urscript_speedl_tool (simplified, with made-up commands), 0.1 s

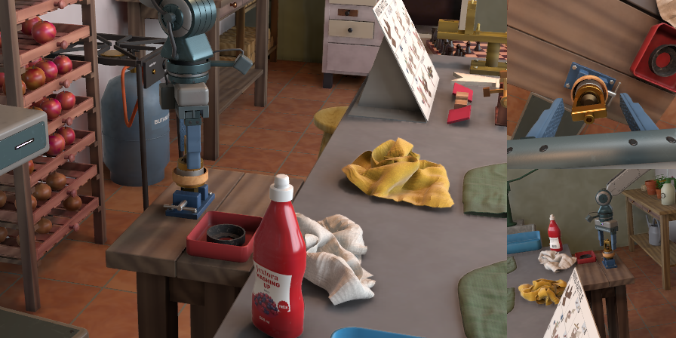R -95 467 1281, 1 100 -1, 21 -1 -98, 77. Camera 565, 1 36 93, 100 -2 0

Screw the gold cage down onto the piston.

speedl(in_tool([0.000, -0.001, -0.114, 0.00, 0.00, 0.00]), a=5)
rq_move(54)
